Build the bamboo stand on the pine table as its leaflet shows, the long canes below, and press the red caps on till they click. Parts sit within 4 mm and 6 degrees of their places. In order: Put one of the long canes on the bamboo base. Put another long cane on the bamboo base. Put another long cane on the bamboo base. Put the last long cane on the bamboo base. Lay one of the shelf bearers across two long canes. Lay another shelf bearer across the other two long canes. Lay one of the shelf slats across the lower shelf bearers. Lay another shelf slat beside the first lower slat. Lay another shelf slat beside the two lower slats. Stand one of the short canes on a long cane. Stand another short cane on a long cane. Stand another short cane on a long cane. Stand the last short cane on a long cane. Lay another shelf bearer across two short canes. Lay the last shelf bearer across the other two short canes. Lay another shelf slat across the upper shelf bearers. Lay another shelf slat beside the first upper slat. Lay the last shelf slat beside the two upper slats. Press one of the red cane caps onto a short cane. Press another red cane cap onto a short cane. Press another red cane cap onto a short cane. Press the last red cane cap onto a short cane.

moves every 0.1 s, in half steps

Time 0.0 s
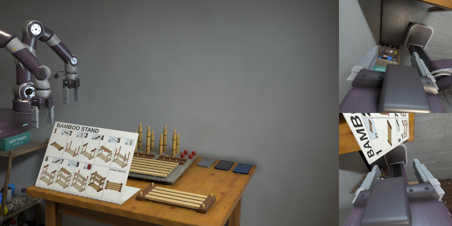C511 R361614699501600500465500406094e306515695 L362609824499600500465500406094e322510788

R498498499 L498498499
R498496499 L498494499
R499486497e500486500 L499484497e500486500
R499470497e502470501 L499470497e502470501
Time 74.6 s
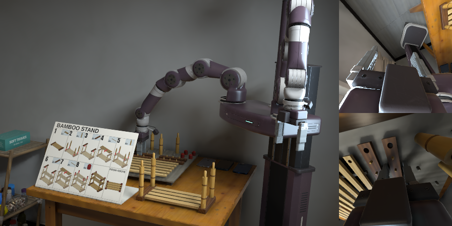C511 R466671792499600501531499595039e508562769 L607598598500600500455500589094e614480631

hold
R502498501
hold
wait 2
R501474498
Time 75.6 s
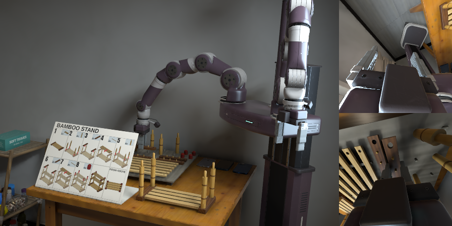C511 R468659789499600502527499596027e508551767 L607598599500600500455501589094e614480631

R540472423500478500500
R549478409498472499500
R553478405499470497500
R551480404499470497500
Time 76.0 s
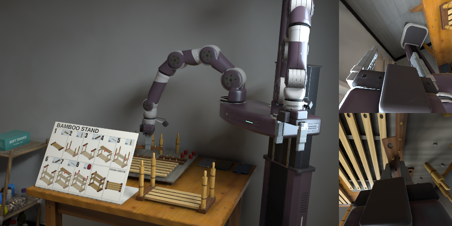C511 R476655772499600502510498600027e509538758 L607598598500600500455501589094e614480631

R551480404498470499500
R551480404498470499500
R552480402498472499500
R552480402499472497500
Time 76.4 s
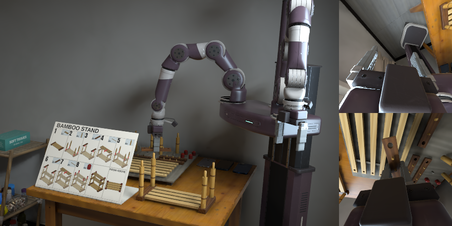C511 R488651748499600501485498599027e512529745 L607598598500600500455501589094e614480631

R551480404499470497500
R553482405498470499500
R551482404498470499500
R551480404498470499500
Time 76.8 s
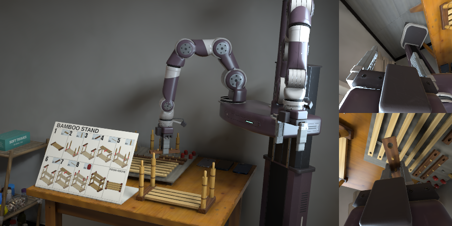C511 R497647730499600501466498594027e516523729 L607598598500600500455501589094e614480631

R551480404499470497500
R551482404499470497500
R553482405498470499500
R552480402498470499500
